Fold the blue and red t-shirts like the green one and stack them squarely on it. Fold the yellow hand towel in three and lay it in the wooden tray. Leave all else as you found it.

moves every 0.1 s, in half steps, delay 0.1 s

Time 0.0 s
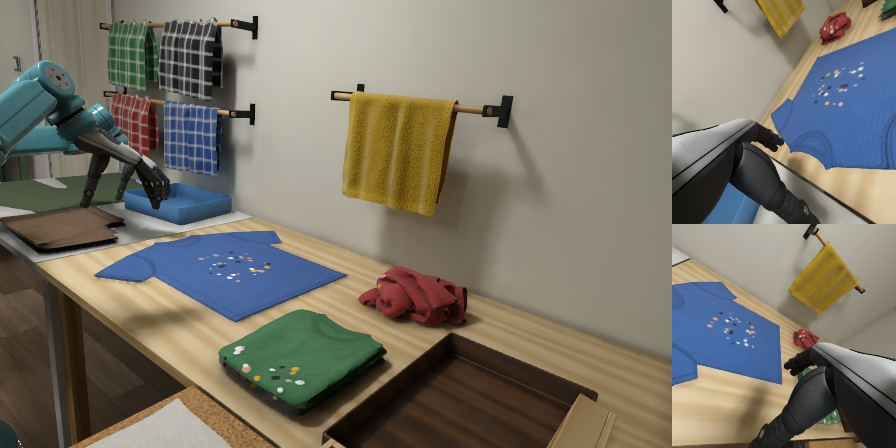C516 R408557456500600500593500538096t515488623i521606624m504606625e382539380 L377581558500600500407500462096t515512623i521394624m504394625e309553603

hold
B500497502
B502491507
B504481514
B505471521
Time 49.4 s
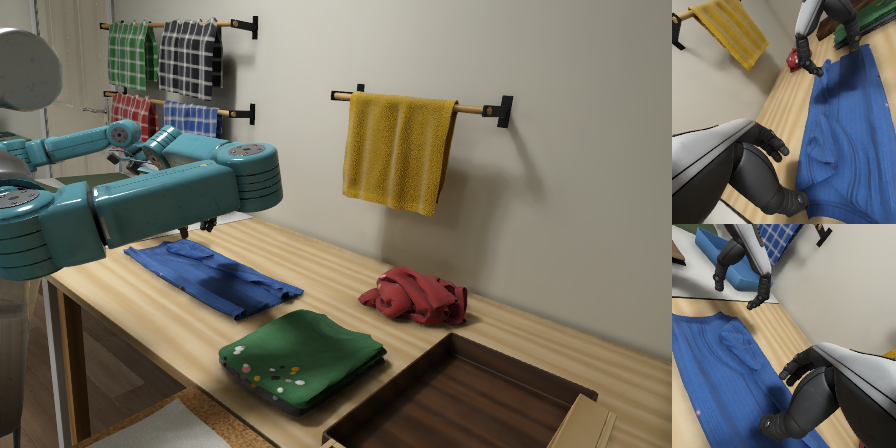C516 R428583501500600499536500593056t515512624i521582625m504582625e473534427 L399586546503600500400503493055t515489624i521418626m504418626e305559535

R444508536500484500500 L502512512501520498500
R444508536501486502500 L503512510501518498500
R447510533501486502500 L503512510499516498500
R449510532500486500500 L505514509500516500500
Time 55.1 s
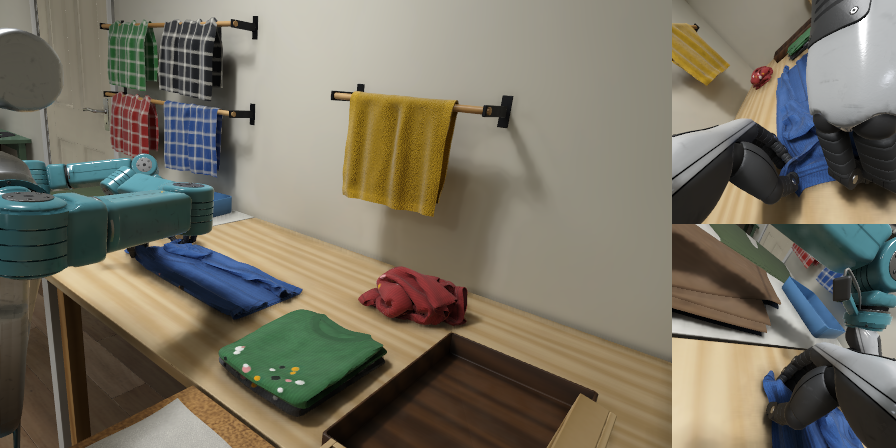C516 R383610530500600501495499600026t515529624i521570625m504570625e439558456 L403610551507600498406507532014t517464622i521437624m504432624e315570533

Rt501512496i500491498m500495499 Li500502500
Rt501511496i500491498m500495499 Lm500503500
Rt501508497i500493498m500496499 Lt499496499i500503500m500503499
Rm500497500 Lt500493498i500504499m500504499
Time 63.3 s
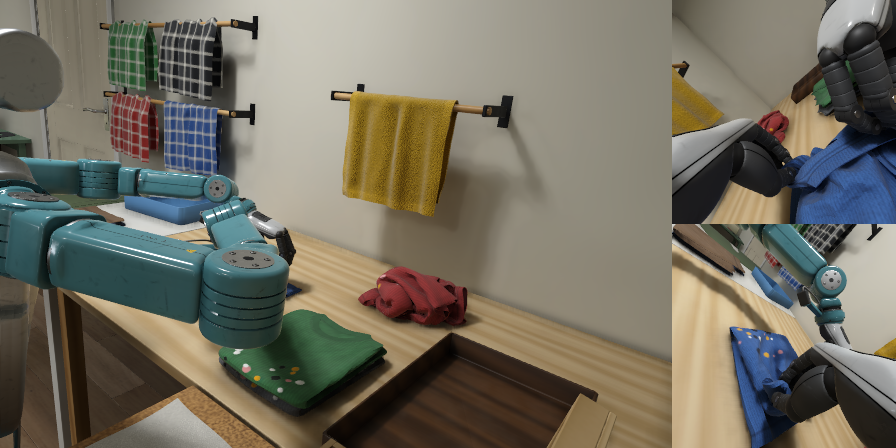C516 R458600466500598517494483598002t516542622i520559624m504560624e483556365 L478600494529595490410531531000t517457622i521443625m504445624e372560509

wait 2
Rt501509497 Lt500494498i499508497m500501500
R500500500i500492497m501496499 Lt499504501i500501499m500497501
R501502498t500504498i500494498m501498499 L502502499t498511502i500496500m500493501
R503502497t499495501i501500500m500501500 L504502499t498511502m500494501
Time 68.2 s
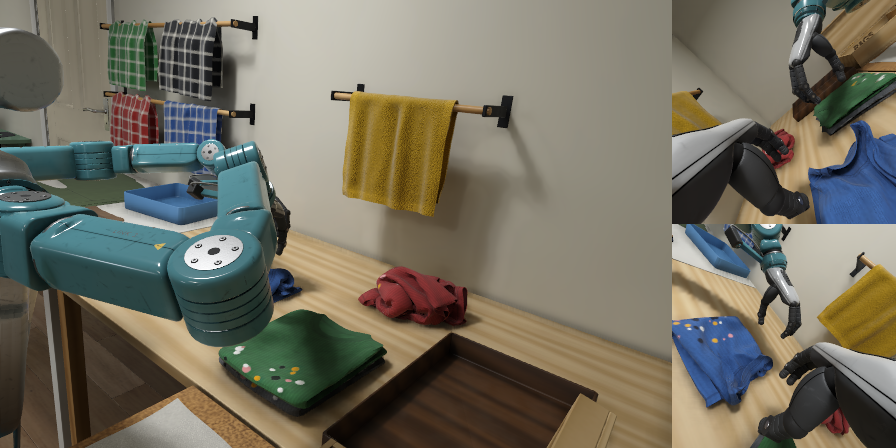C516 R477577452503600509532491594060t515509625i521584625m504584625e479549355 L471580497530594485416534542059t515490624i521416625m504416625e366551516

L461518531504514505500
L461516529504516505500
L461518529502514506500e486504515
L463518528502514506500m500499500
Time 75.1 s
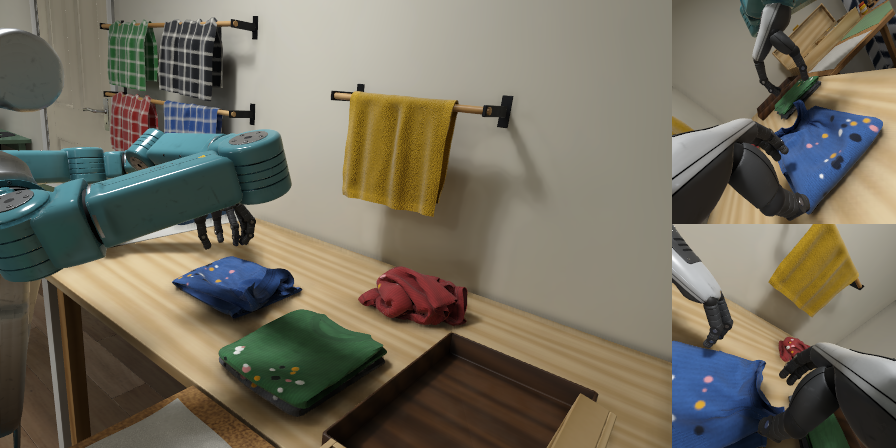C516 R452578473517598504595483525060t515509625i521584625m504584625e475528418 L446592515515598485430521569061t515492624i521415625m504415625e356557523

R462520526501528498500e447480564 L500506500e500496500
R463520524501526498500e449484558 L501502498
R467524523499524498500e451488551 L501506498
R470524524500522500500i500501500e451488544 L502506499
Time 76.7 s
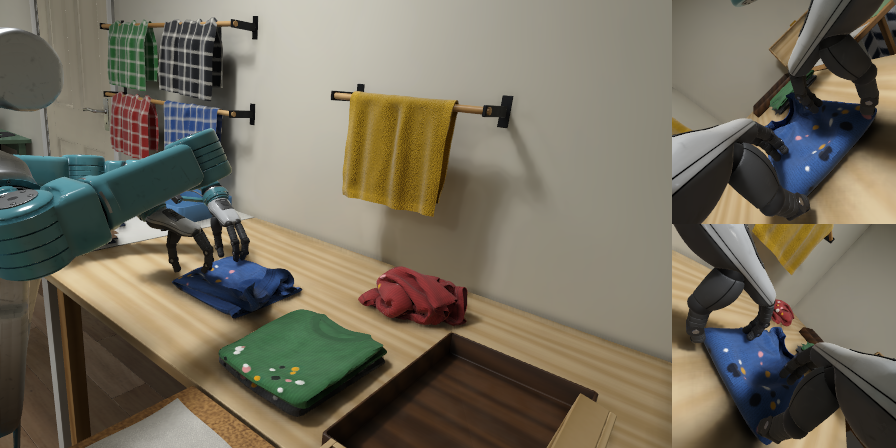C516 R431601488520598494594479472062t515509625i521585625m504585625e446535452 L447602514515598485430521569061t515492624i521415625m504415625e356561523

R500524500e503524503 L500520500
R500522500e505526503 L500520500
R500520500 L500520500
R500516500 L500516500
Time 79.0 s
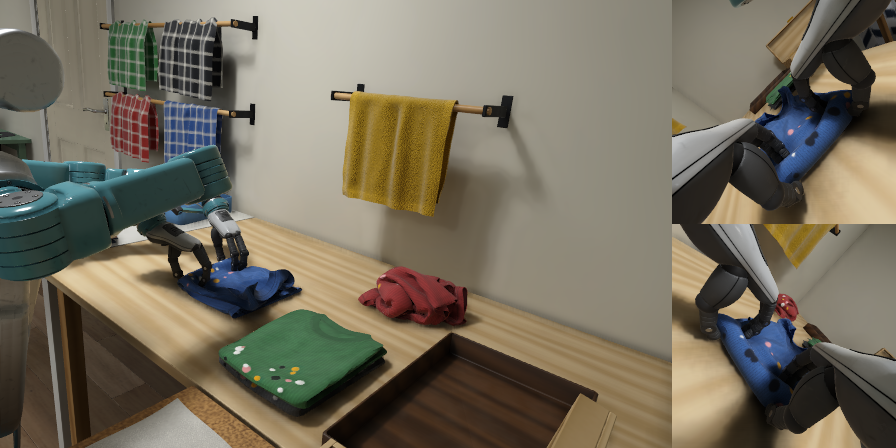C516 R431609488520598494594479472034t516526623i521573625m504578625e446541453 L447609514515598485430521569043t515480624i521422625m504420625e357565522

Rt500498501 Lt500507501i500497500
Rm500497500 Lt500506501i500499500
Rt499498500i500500501 Lt500504501i500503500m500502500
Rt499496501i500502501m500500501
Rt499492501i500505501m500503501
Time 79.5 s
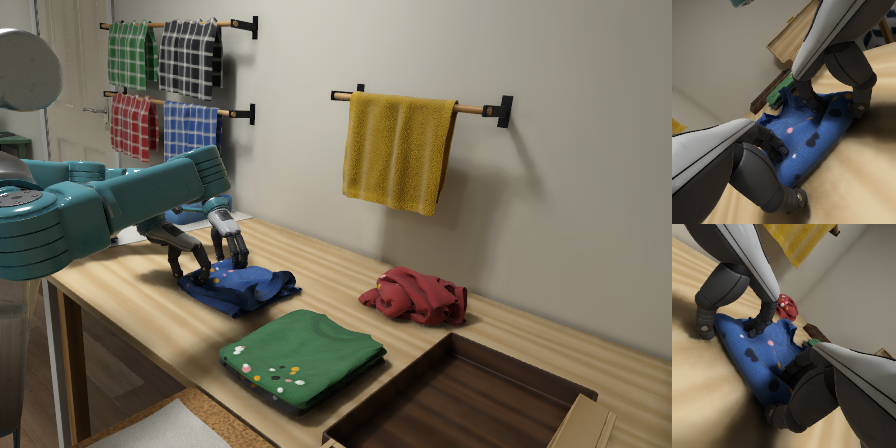C516 R431609488521598494594479472034t516525624i521572625m504574625e446541453 L447608513515598485430521569051t515485625i521419625m504419625e357565522

Rt500490500i500507500m500505500
Rt500490500m500505500 Lt500504500
Rt500490500m500504500
Rt500491501m500503500
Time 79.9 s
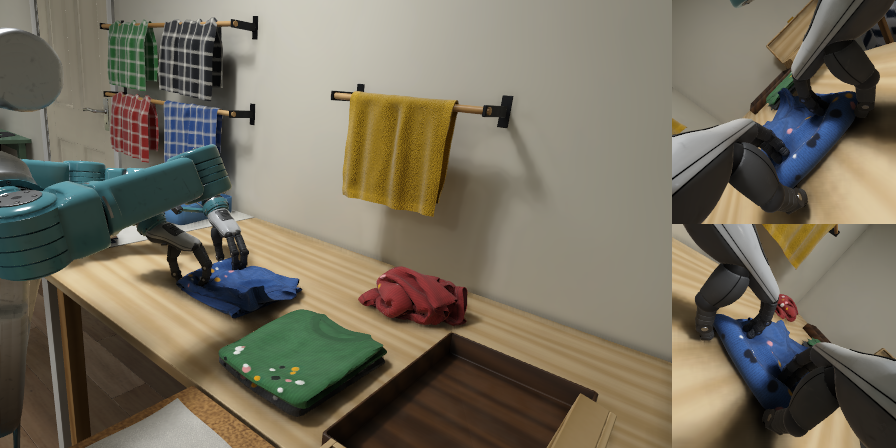C516 R431608488521598494594479472046t515518624i521579625m504579625e446541453 L447608513515598485430521569050t515485625i521420625m504420625e357565522

hold
Rt500494501i500498500m500499500 Lt500502500
Rt500499500i500499500m500499500 Lt500496500i500503500m500502500
Rt500506500i500497500m500498500 Lt501489498i500508499m500504499
Rt500511499i500494500m500497500 Lt501482497i500512498m500506498
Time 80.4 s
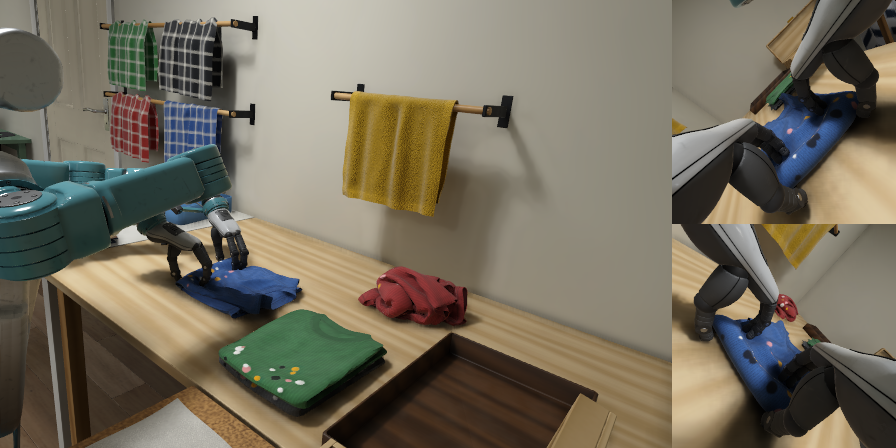C516 R431608488520598494594479472048t515516624i521578625m504580625e446541453 L447608513515598485430521569050t515485625i521421626m504420625e357565522

Rt501515498i500491499m500495499 Lt501486498i500509499m500506499
Rt501519496i500488498m500493499 Lt499506501i500497501m500501501
Rt501511498i500492499m500493499 Lt499511502
Rt500504499i500496499 Lt499509501m500501501
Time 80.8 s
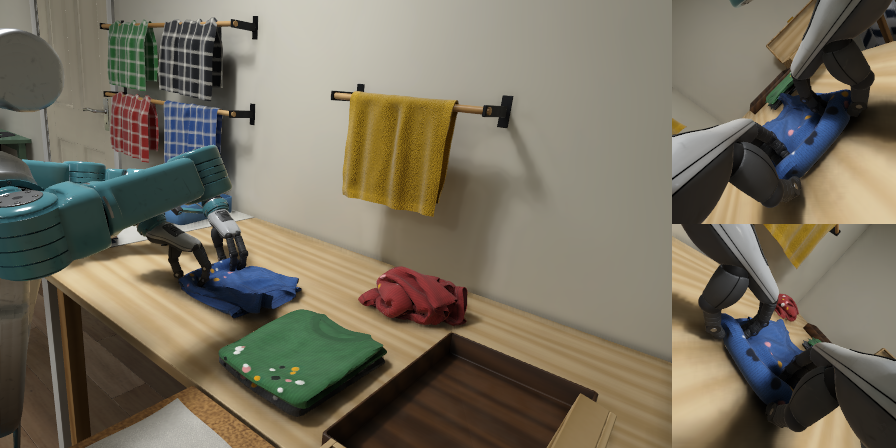C516 R431609488520598494594479472028t516530623i521570624m504575625e446541453 L447609514515598485430521569029t516472623i521430625m504426625e357565522

Rt499496501i500501500m500499500
Rt499489502i500505501m500501501 Lt500501500
Rt499487502i500506501m500502501 Lt500501501m500502500
Rt499488502i500505501m500502501 Li500501500
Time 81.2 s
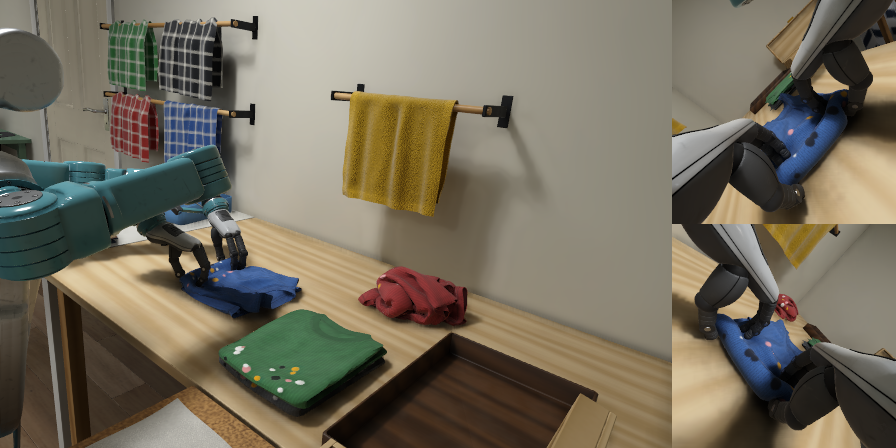C516 R431609488521598494594479472025t516531623i521568624m504572625e446541453 L447608514515598485430521569039t515480624i521425626m504426626e357565522

Rt500493501
Rt500498501i500500501m500499501 Lt500499500i500503500m500502500
Ri500499500 Lt500496499m500502499
Rt500501501i500497500m500497500 Lt501491499i500506499m500504499
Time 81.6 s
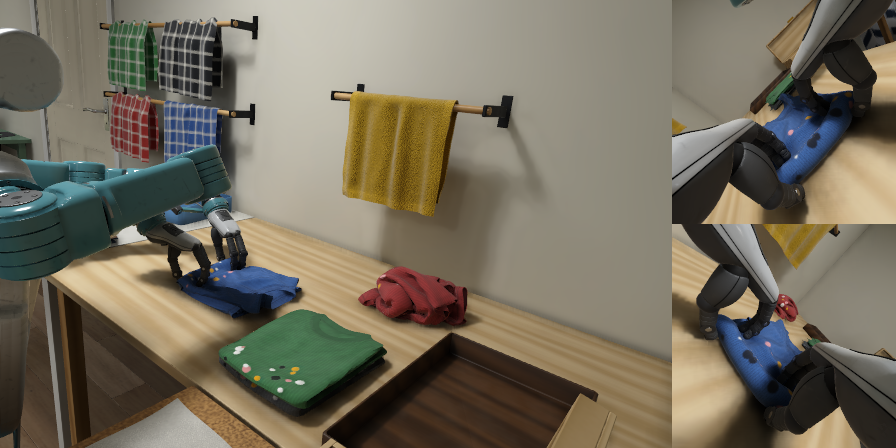C516 R431609488521598494594479472036t515522624i521573626m504573626e446541453 L447608514515598485430521569038t515479625i521426626m504427626e357565522

Rt500505499i500496499m500497499 Lt501483496i500511498m500507498
Rt501514497i500491498m500495498 Lt502478494i499515496m500509498
Rt501518495i499489497m500493497 Lt501484495m500508498
Rt501512498i500493499m500495499 Lt500495499i500505499m500505499
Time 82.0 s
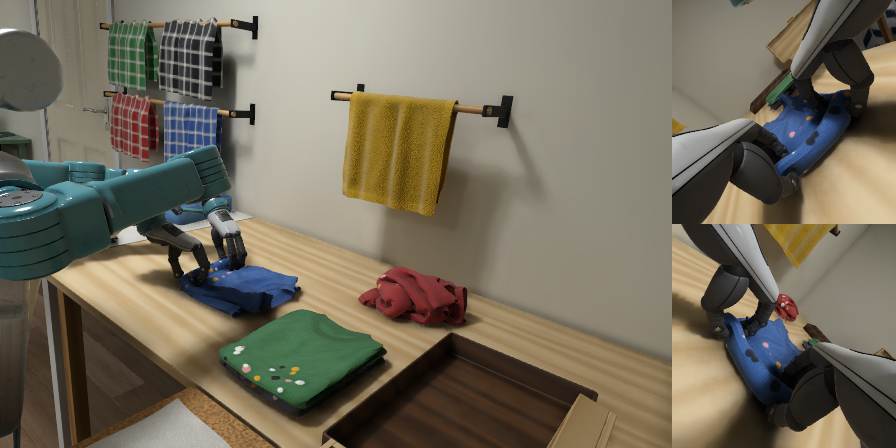C516 R431609488520598494594479472023t516530623i521567624m504569625e446541453 L447609513515598485430521569011t516462621i521438623m504434624e357565522

Rt501509498i500494499m500495499 Lt500501501i500501500m500502500
Rt500504499m500497500 Lt500504502i500500501m500501501
Rt500506498i500494498m500496499 Lt500501501i500501500m500502500
Rt500504499i500495499m500497500 Lt500501501m500502500
Rt500507498i499493498m500495499 Lt500495499i500504499m500504499
Ri499493499 Lt500496499
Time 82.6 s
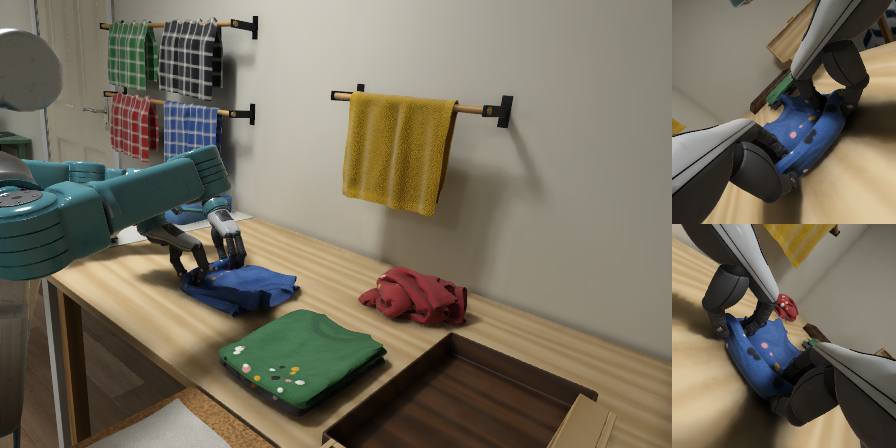C516 R431609488521598494594479472009t516539622i521561624m504563624e446541453 L447608514515598485430521569009t516462622i521438624m504437624e357565522

Rt501512496i499490498m500494499 Lt501489496i500508498m500505499
Rt501513495i500489497m500494498 Lt501487495i500510497m500506498
Rt501514495i500488496m500494498 Lt501486495i500510497
Rt501514495m501494498 Li499510497m500505498
Ri499488496 Lt501486495i499511497m500506499
Rt501515494m501493498
Ri499487496m500493498 Lt501486494i500512496
Lt501485494i500513496m501507498
Lt502484494
Rt501516494i499487495m500493498
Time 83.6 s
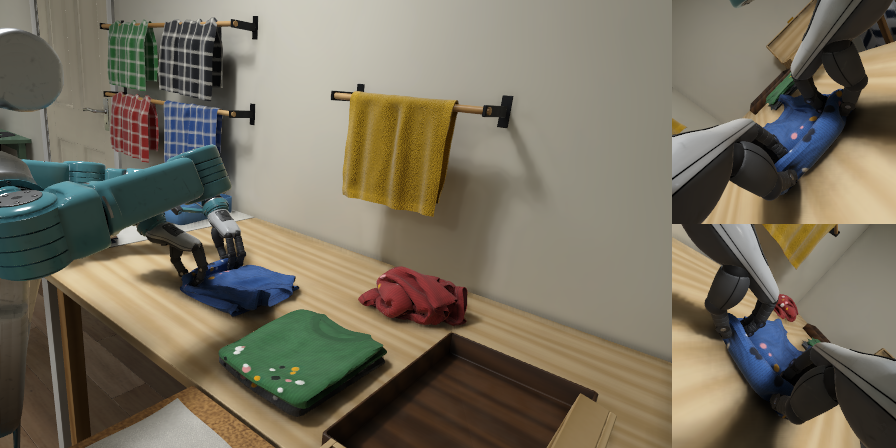C516 R431609488521598494594479472006t517539622i521560625m504561625e446541453 L447608513515598485430521569004t516460622i522441624m504441625e357565522

Lm500507497
Ri500486495 Lt501483493i498513495m500508497
Rt501517493i500486495
Rm501493497
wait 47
R500494500 L500494500
R500486500 L500486500
R502480499 L502478499
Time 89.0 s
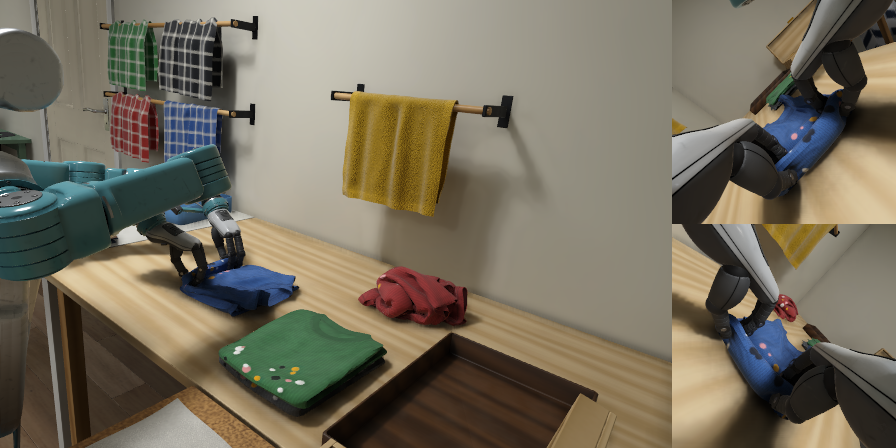C516 R431608488521598494594479472006t517539622i521560625m505560625e446541453 L447608513515598485430521569004t516460622i520441625m504442625e357565522

R502476499e499476496 L502474499
R502470499m500493497e498470494 L502470499
R501468498e498470494 L502468499
R503464497e501470491 L505466496i500514495
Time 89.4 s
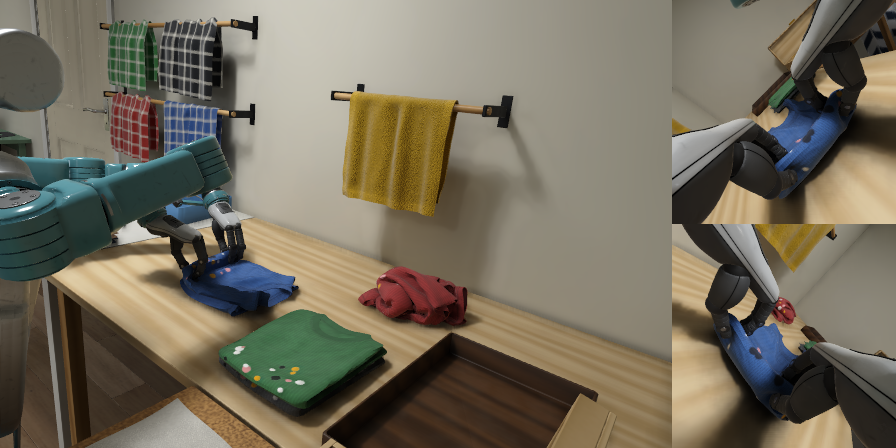C516 R431603488520598494594479473005t517540622i521560625m505560625e446536452 L447603513515598485430521569003t516460622i520441625m505442625e357562523

R505462496e503466489 L507462496t502482493
R507456496e502462487 L508454493
R509452495e502460485 L510452493
R513446494e502450479 L512448492m500507497
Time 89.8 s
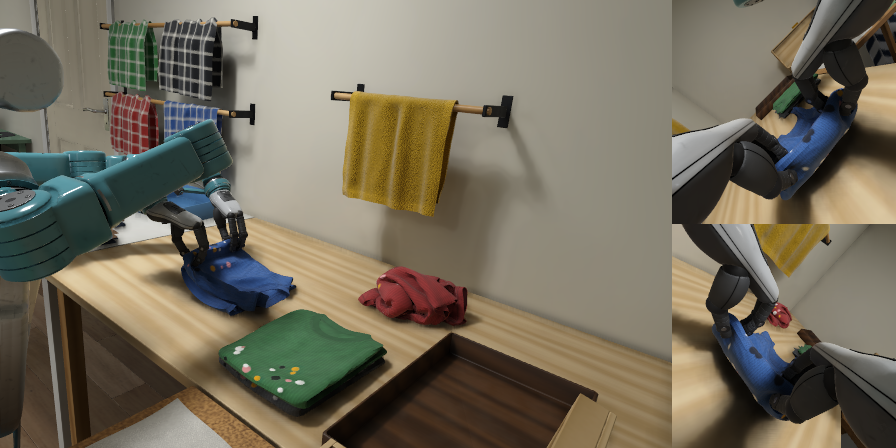C516 R432595487520598494594479473005t517540622i521560625m505560625e446529450 L448594512515598485430521569003t516460623i520441625m505442625e358558522

R512444492e495440476 L512444492e508482491
R512444492e487434472 L513444494500498500500e512466490
R513444494500498500500e482432470 L511444496e513456488
R512442492e482436468 L509442495
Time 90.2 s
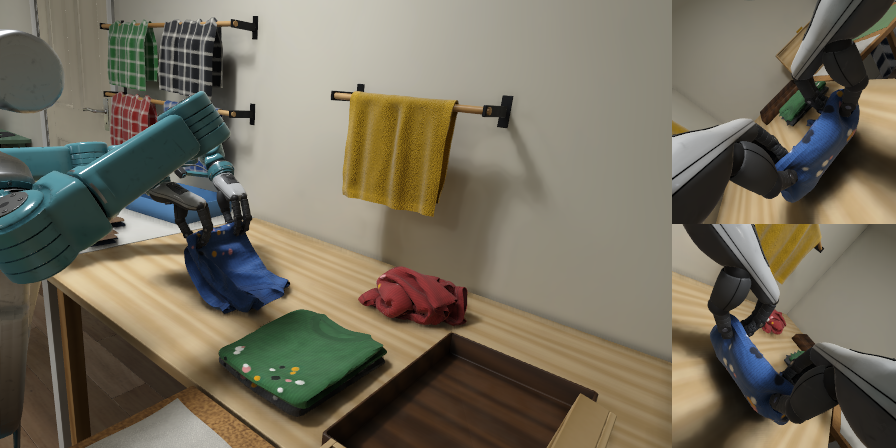C516 R435583486520598494594479473005t517540622i521560625m505560625e445517445 L451583511515598485430521568003t516460623i520441625m504442625e361552521

R510448493e482446470 L507448496
R511452496498498501500e483454472 L508452500500498500500
R511450496e490464474 L506450498500496500500
R509450495499496498500 L504450501499494498500
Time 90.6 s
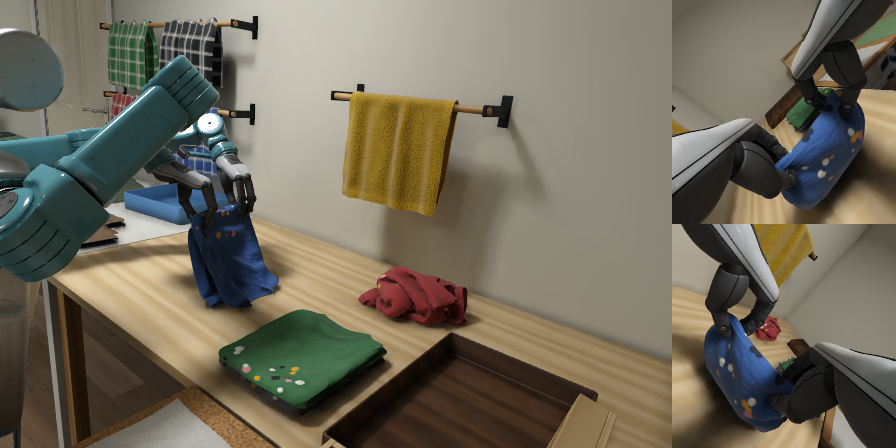C516 R438572484520598494594479474005t517540622i521560625m505560625e442505438 L453571510515598485430521568003t516460623i520441625m504443625e364544518

R510452497499494498500 L502452501499494498500
R510454497499492498500 L502454501499494498500
R510452499499492498500 L504454501499492498500
R512454498499492496500 L505454503498490499500
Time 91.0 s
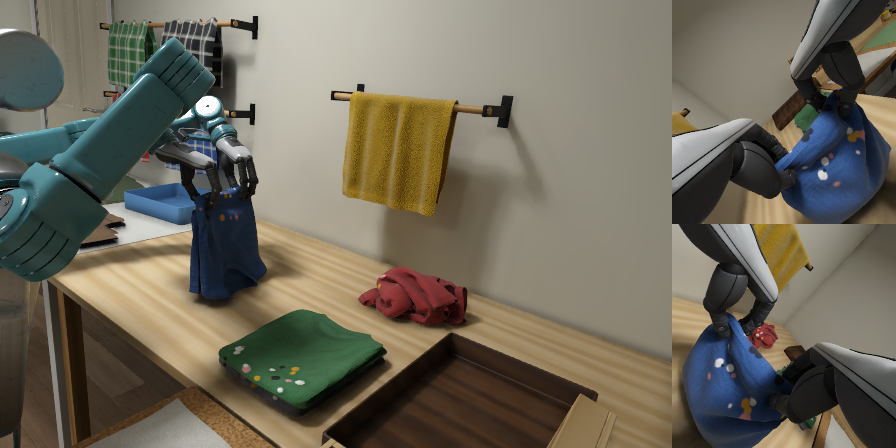C516 R440561484521598495595478478005t517540622i521560625m505560625e442500433 L453561510517598486427522565003t516460623i520441625m504443625e365538516

R510454499499490496500 L504454505498490499500
R510456499499490498500 L503454503499490498500
R510458499501490498500 L502458501499490498500
R506474500 L501474502
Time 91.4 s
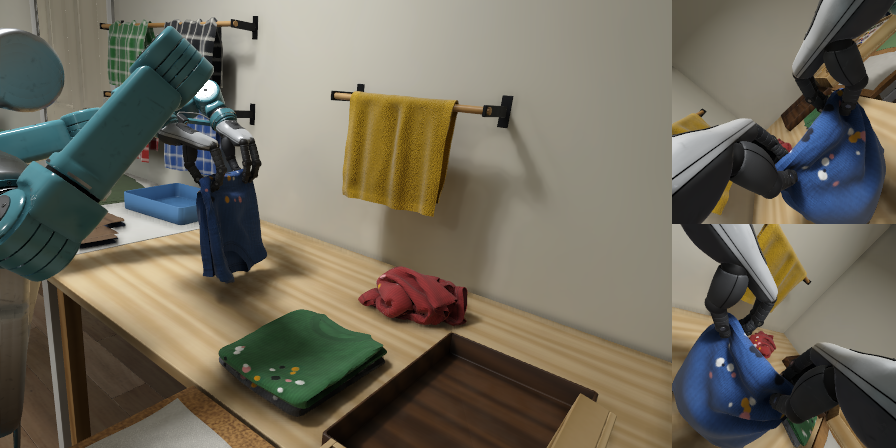C516 R442551483523597496596476484005t517540622i521560625m505560625e443497428 L454551511519597486423523559003t516460623i520441625m504442625e365533514

hold
hold
R500500500
hold
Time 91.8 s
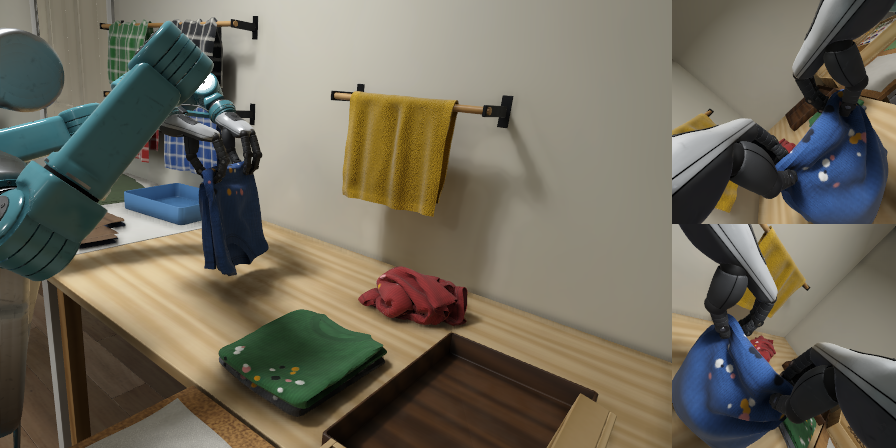C516 R443548484524597497596475487005t517540622i521560625m505560625e443496427 L454548511519597486421524557003t516460623i520441625m504442625e365532514

hold
hold
hold
hold
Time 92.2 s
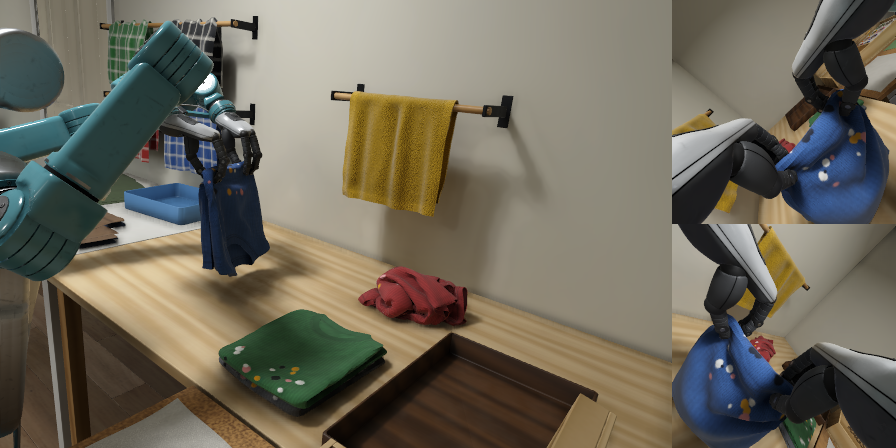C516 R443548483524597497596475487005t517540622i521560625m505560625e443496427 L454548511519597486421524557003t516460623i520441625m504442625e365532514

hold
hold
hold
hold
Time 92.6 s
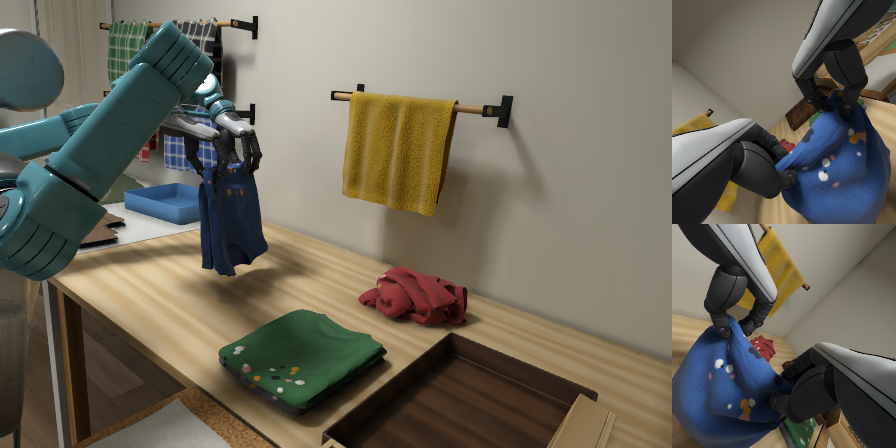C516 R443548483524597497596475487005t517540622i521560625m505560625e443496427 L454548511519597486421524557003t516460623i520441625m504442625e365532514

hold
hold
hold
R508492506499488498500 L497492509499488498500
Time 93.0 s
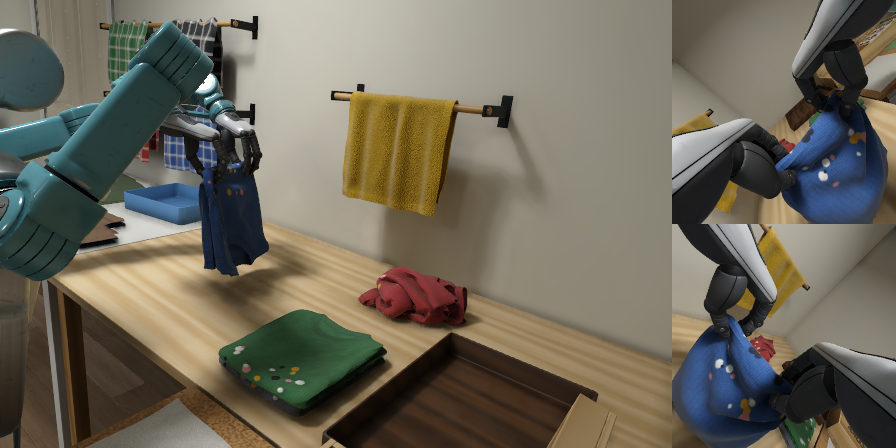C516 R443548483524597497596475487005t517540622i521560625m505560625e443496427 L454548511519597486421524557003t516460623i520441625m504442625e365532514

R516484512499476496500e509492481 L493484519497476497500e459492531
R517482516499472496500e511490476 L489482526496472495500
R517482516499472496500 L489482524499472496500
R518482518501472496500 L490482522499472496500
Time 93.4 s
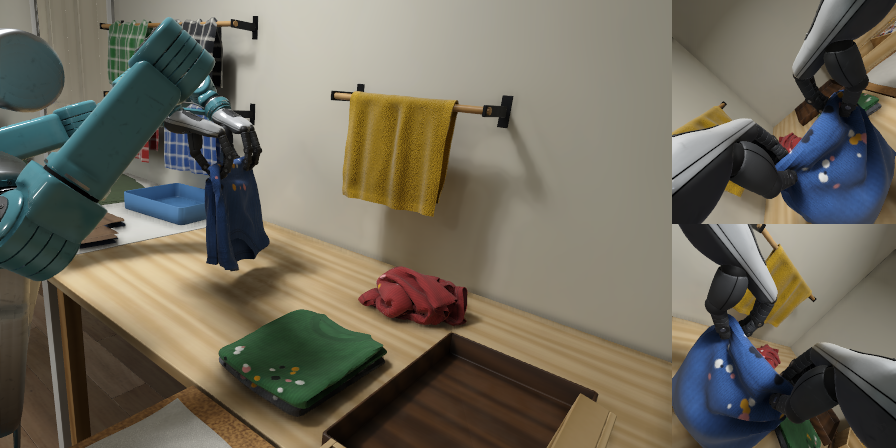C516 R445546486526596500596474500005t518540622i521560625m505559625e444494424 L453546515523596487415526545003t515460623i520441625m504442625e358530519

R518484518501472496500 L490484522499472496500
R518486518501472496500 L490488522499474496500
R518488518501472498500 L489488520499474496500
R516492518501474498500 L489490520499474496500t502481492i500514495
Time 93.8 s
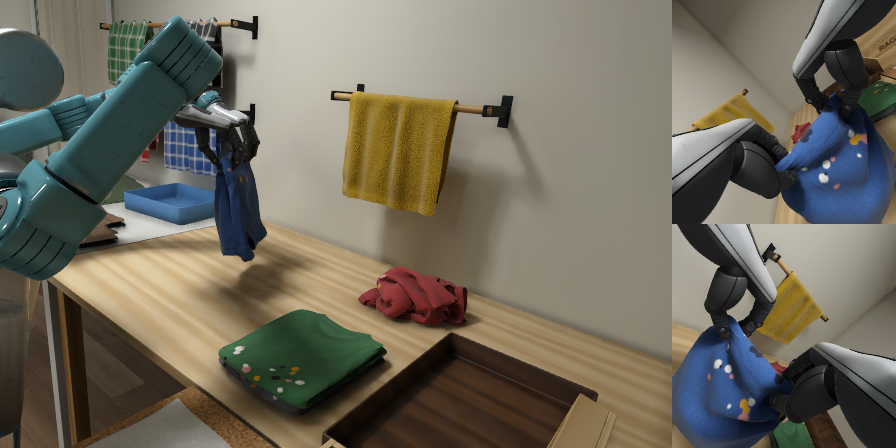C516 R449542490529596506594471520005t518540622i521560625m505559625e449494419 L451542519528596492408529527004t515461623i520441625m504443625e350528523

R516492518501474498500 L489492520499474496500
R517494520501474496500 L487494519499474496500
R517496520501474498500e534522489 L487494519499474498500
R515496521501474498500e537526491 L489496518499474498500
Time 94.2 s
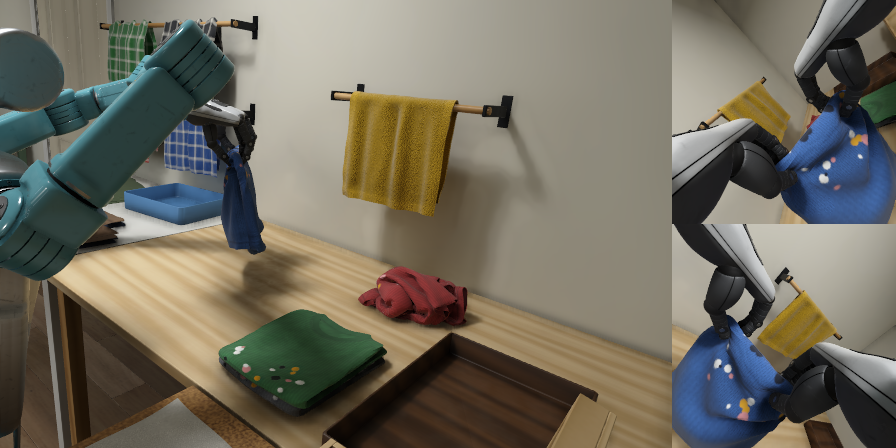C516 R453540494529595512587468537005t519540622i521560625m505559625e454496416 L449540524532595497406532509004t515461623i521441625m504442625e343525526

R515496523503474497500e536528493 L489496518501474498500m500508497
R514496525503476497500e532530496 L486496517501476498500
R512496526501476498500e528528496 L486496517501476498500e476474497
R513498528501476498500e522520491 L487498519499474498500i499515494e479474494
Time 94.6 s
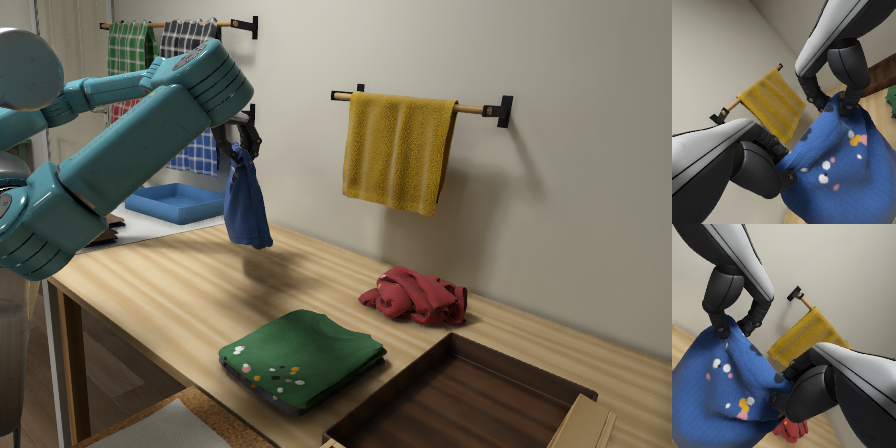C516 R456540499528594519578466552005t519540622i521560625m505559625e461502414 L446539528533594503406534491004t514461623i522441625m504442625e338521526

R512496526504474499500 L488496516499474498500e479478494
R510496526502474499500 L488496514501476498500e486480494
R510498526501476498500 L488498514501476498500e485478492
R511498528503476497500 L488498514501476498500
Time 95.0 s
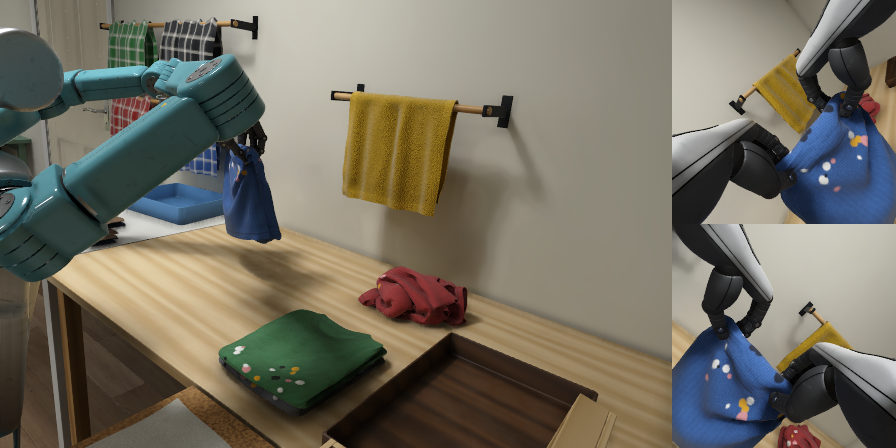C516 R458539505525594524567465565005t519540622i521560625m505559624e465506413 L444539531534594510410535474004t514461623i522442625m504442625e334516525

R510498526504476499500 L489498512501476498500
R512498526502476499500 L492498509501474498500
R510500526502474499500 L492498509501474498500
R510500524502474499500 L492500507500474500500
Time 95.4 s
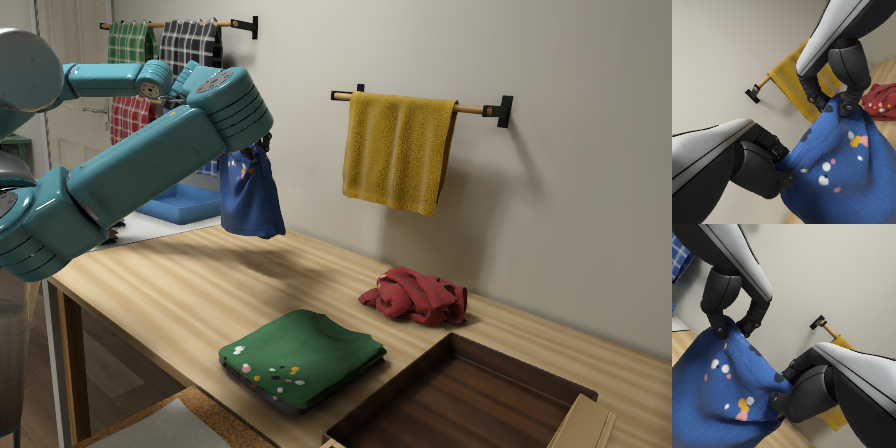C516 R461539511522593530554463576005t520540622i521560625m505559624e469509412 L441538534534593517417537459004t514461623i522442625m504442626e332512523

R510500524502474499500 L491500505500474500500
R510500524504474499500 L492500502502474499500
R508500525504474499500 L493500504501476498500t504480492
R508500525502476499500 L493500504501476498500e512482484
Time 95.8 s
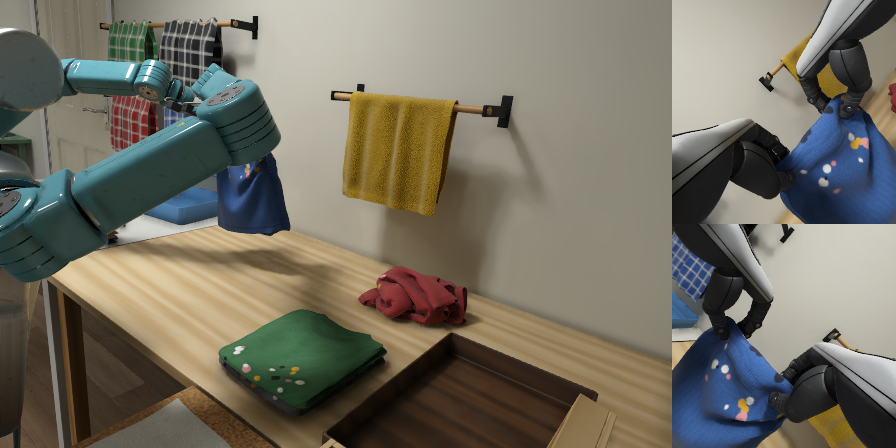C516 R462539517516592535538461584004t520540622i521560625m505558624e472514411 L439538536531592523427538444004t513461623i522442625m504442626e334509520

R506500525502476499500 L493502504502474499500
R506498525504474499500 L492500502502474499500
R508500525502474499500 L494500502502474499500
R508502525502474499500 L494500502502474499500
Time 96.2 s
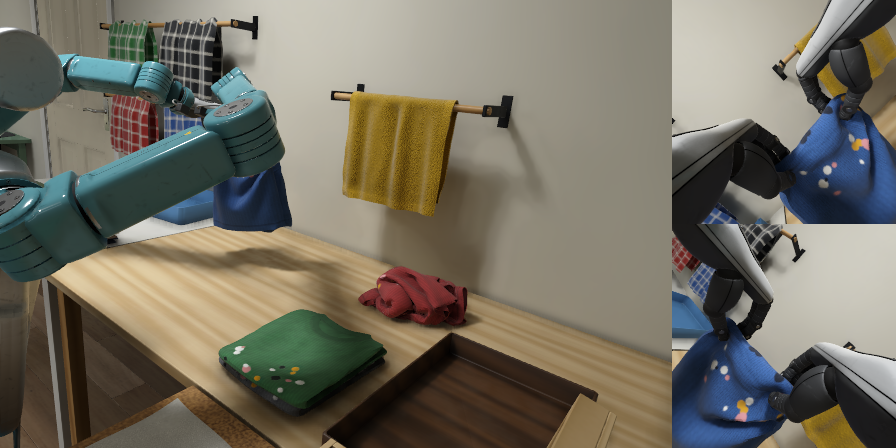C516 R463538522510592539522460589004t520540622i521560625m505558624e474518413 L438539537527592529439540432004t513461623i522442625m504442626e337506517

R506500525504474499500 L494500502502474499500m501509496
R506500525502474499500 L494500502502474499500
R504500526502474499500 L496500499502474499500
R504500526502474501500 L497500497502474499500e529504487
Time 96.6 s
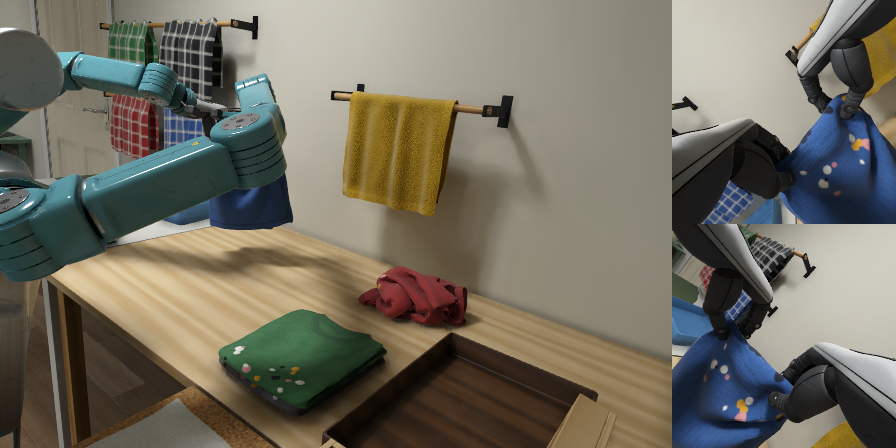C516 R465538528503591541505459591004t520540622i521560625m505558624e474523417 L436539538521591535453541422004t512461623i522442625m504442626e341504514

R503500524502476501500 L497500497502476499500
R502502514502484499500e495512518 L498500499502484499500
R499500504e497498505
hold
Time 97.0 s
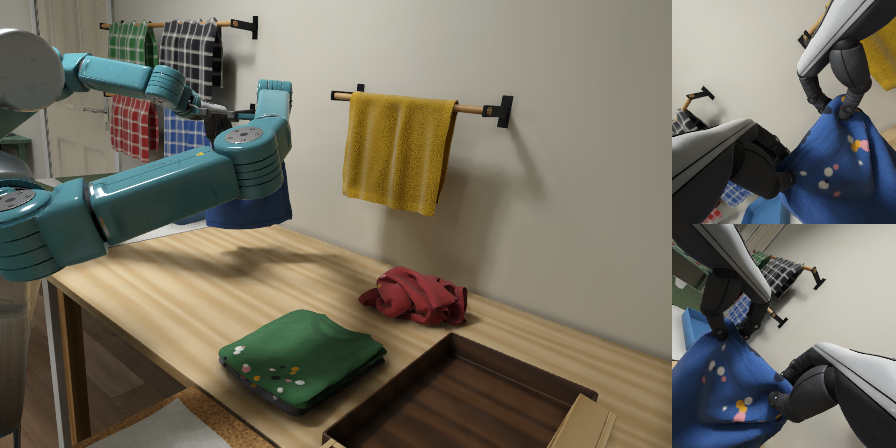C516 R465539533495591542490458590004t520540622i521560625m505558624e473528422 L436539537516591539466542416004t512461623i522443625m504442626e347505511

R500500500
hold
B500500499
B499498491
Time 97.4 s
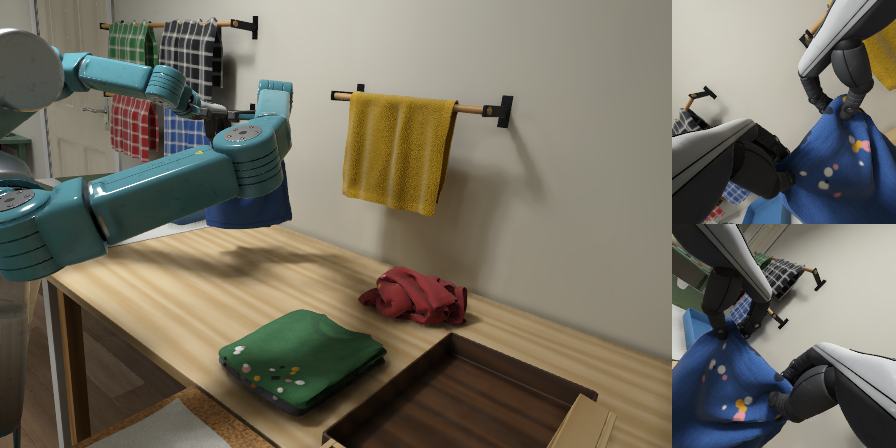C516 R465539533495590543490457590004t520540622i521560625m505558624e473527422 L436538537516590540467543416004t512461623i522443625m504442626e347504511

B496495478
B494492464
B492489451
B490487441
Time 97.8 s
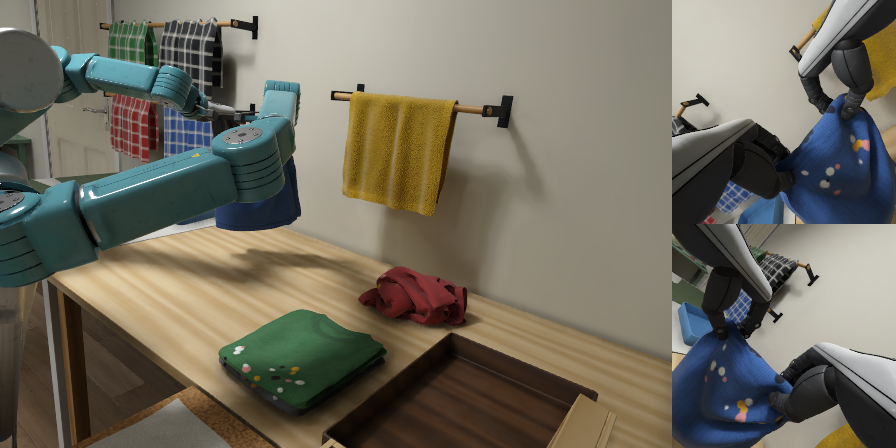C516 R474539523498590543495457590004t520540622i521560625m505558624e475527412 L445538529518591538461543418004t512461623i522443625m504442626e355504508

B488485434
B487484430
B487484428
B488485431
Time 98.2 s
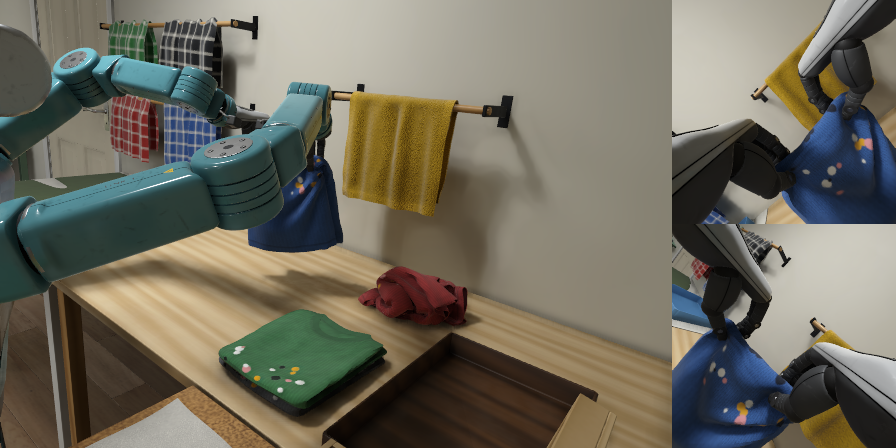C516 R498539486507590542513457589004t520540622i521560625m505558624e477527377 L470538498525591534446543427004t513461623i522442625m504442626e378504495

B489487436
B491488445
B493490455
B495493468
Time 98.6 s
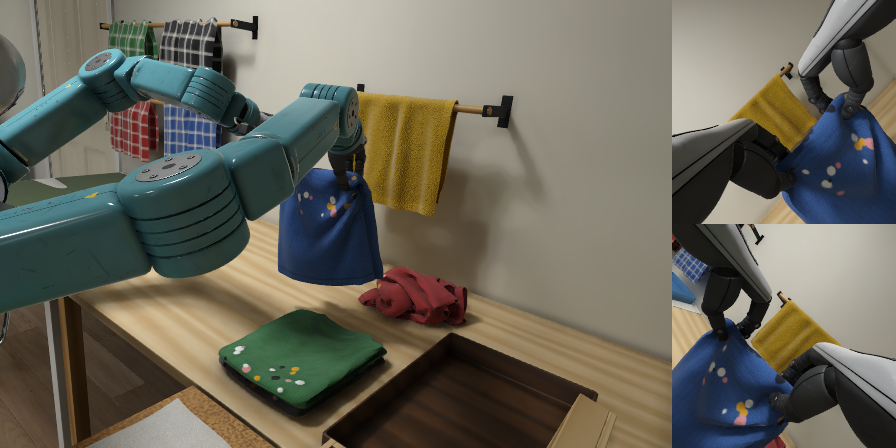C516 R514539446515590540531457585004t519540622i521560625m505558624e472527343 L490538463532590529433543439004t513461623i522442625m504442626e398504479

B497496482
hold
hold
hold
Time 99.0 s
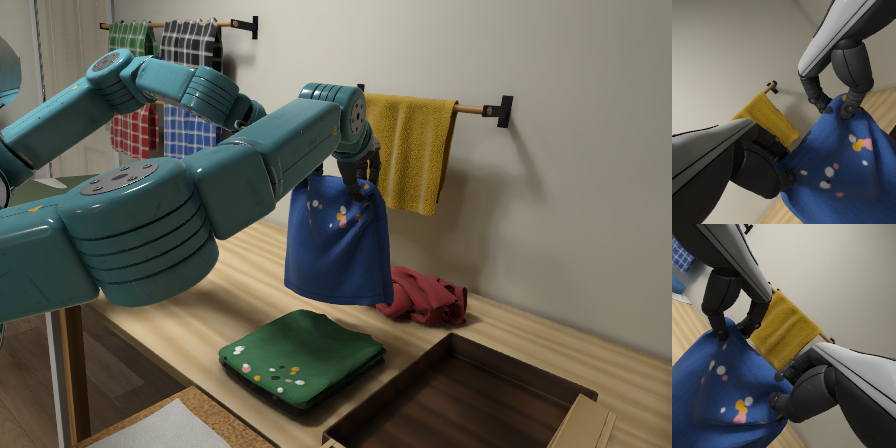C516 R517539432517590539536457583004t519540622i521560625m505558624e469527333 L494538451533590527429543444004t513461623i522442625m504442626e404504472

hold
hold
hold
hold
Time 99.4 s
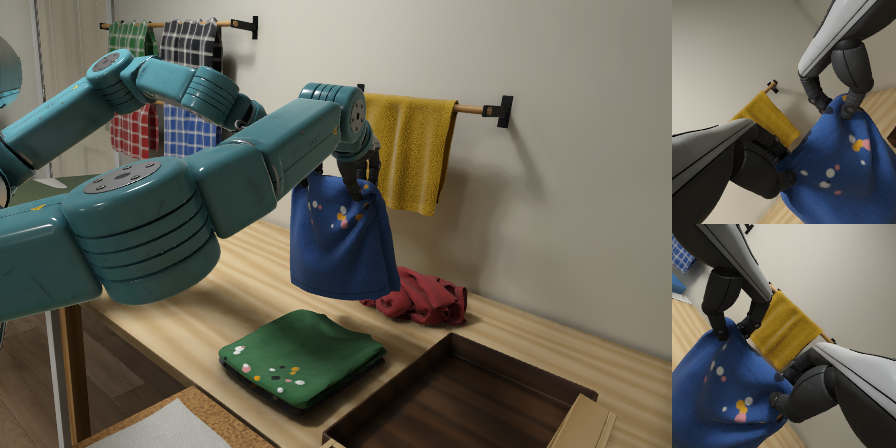C516 R517539433517590539536457583004t519540622i521560625m505558624e470527333 L494538451533590526429543444004t513461623i522442625m504442626e404504473

hold
hold
hold
hold
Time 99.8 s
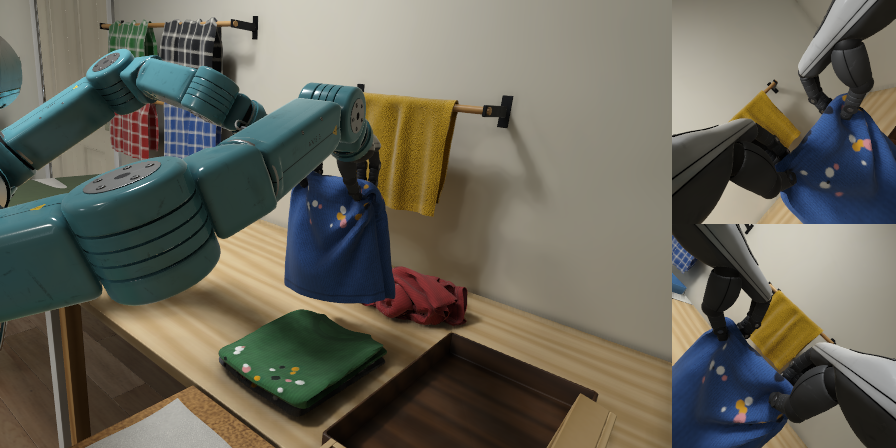C516 R517539433517590539536457583004t519540622i521560625m505558624e470527333 L494538451533590526429543444004t513461623i522442625m504442626e404504472

hold
hold
hold
hold
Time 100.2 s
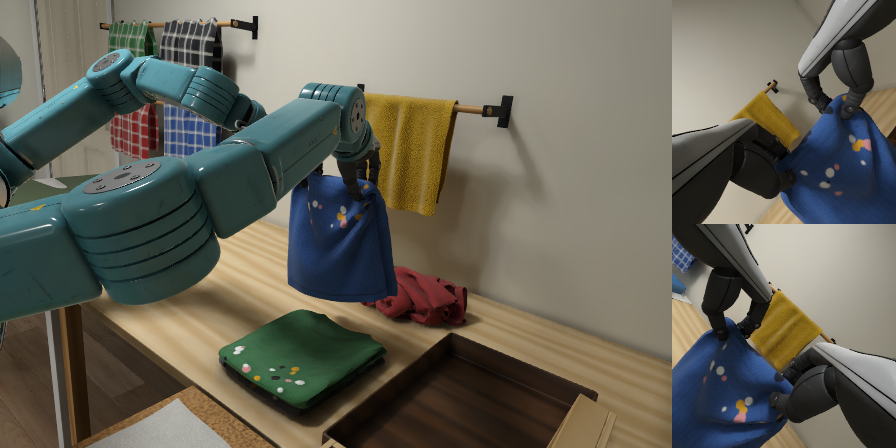C516 R517539433517590539536457583004t519540622i521560625m505558624e470527333 L494538451533590526429543444004t513461623i522442625m504442626e404504472

hold
hold
hold
hold
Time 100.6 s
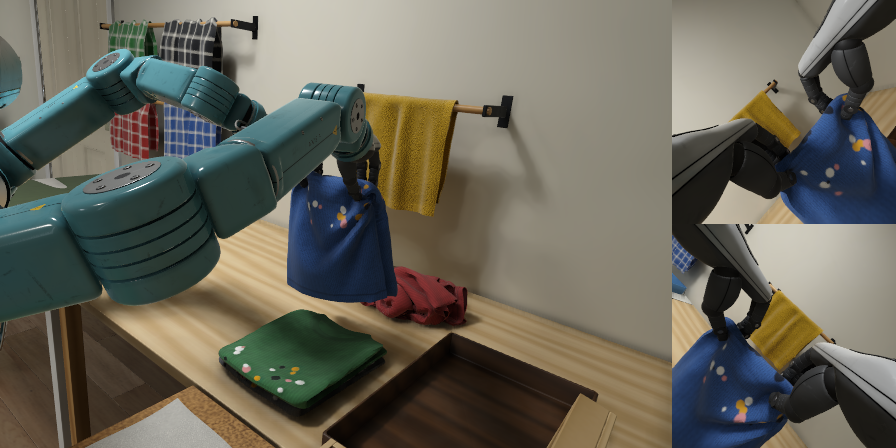C516 R517539433517590539536457583004t519540622i521560625m505558624e470527333 L494538451533590526429543444004t513461623i522442625m504442626e404504472

hold
hold
hold
hold
